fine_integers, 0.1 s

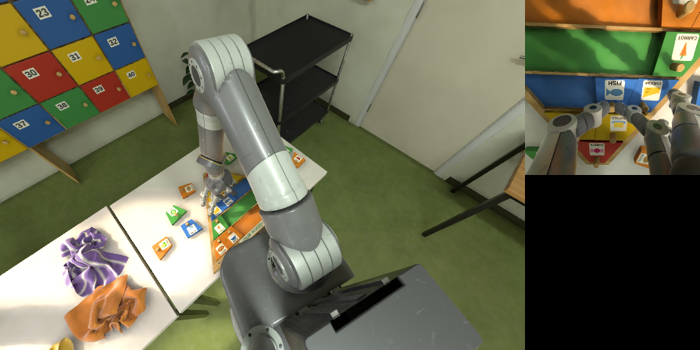R 484 78 46, -1 0 -100, -28 96 0, 6, tips 0 -16 175, 30 99 175, 0 13 177, -30 94 176. Base. Camera 1 126 945, 47 -24 -85, -45 -89 0
48351,7804,4620,4425,-31047,-1,619,0,-1645,17463,3034,9897,17510,0,1304,17737,-3034,9397,17642,0,0,0

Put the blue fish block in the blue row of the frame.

48368,7806,4604,4425,-31058,-6,0,0,259,16574,3034,9945,17483,0,-1700,16119,-3034,9487,17610,-16,0,-2
